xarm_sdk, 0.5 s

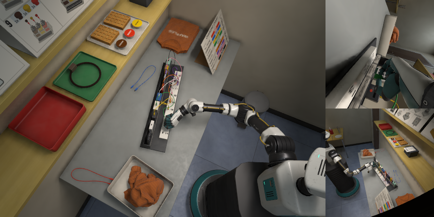R 547 -436 88, 87 -12 -48, 14 99 0, 4, tips 18 33 106, 19 59 108, 6 45 62, -10 43 56, -22 42 51. Base. Camera 560 107 1352, 0 -45 -89, -100 -3 2
arm.set_servo_cartesian([546.6, -436.3, 88.3, 179.9, 61.5, 171.9])
arm.set_gripper_position(38)
arm.move_thumb(18.3, 32.7, 106.4)
arm.move_index(18.9, 59.3, 107.9)
arm.move_middle(6.0, 44.8, 62.3)
arm.move_ring(-10.1, 43.2, 55.6)
arm.move_little(-22.1, 41.5, 50.7)
base.move(0.0, 0.0, 0.0)

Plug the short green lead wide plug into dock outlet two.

arm.set_servo_cartesian([547.1, -437.3, 71.1, 180.8, 61.3, 170.6])
arm.set_gripper_position(0)
arm.move_thumb(19.0, 41.7, 102.2)
arm.move_index(20.3, 49.6, 102.7)
arm.move_middle(6.0, 44.8, 62.2)
arm.move_ring(-10.2, 43.4, 55.5)
arm.move_little(-21.6, 41.6, 51.1)
base.move(0.0, 0.1, 0.0)
